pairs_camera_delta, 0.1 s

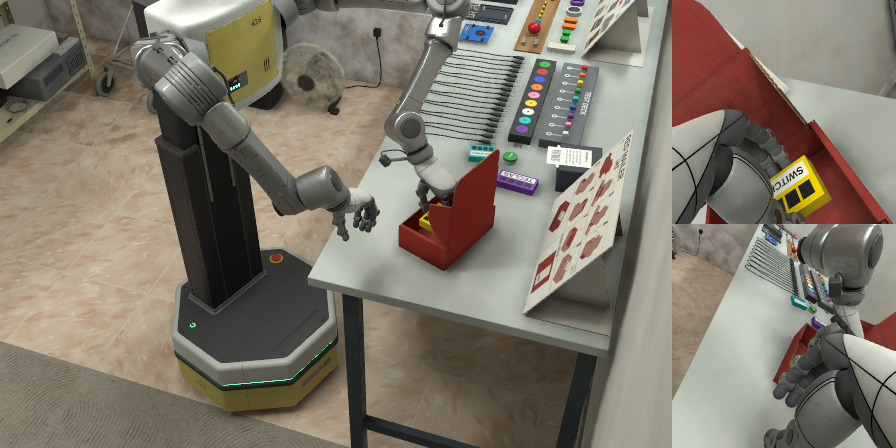R 37 12 1875, 5 74 67, 66 -53 54, 32, tips 15 27 134, 24 74 136, 6 75 135, -11 75 131. L 243 -20 1995, 4 74 67, -74 -43 52, 43, tips 14 -20 134, 25 -79 135, 6 -80 135, -12 -80 131. Base. Camera 2240, -4 -74 -67

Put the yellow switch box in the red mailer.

R: position x=+0 y=+0 z=+0 grip=+1 thumb thumb_x=+0 thumb_y=+0 thumb_z=+0 index index_x=+0 index_y=+0 index_z=+0 | L: position x=-4 y=+26 z=+10 rotation rx=-0.3 ry=+0.2 rz=-0.1 grip=-15 thumb thumb_x=-1 thumb_y=-12 thumb_z=-2 index index_x=-1 index_y=+7 index_z=-1 middle middle_x=+0 middle_y=+3 middle_z=-1 ring ring_x=+0 ring_y=+1 ring_z=+0
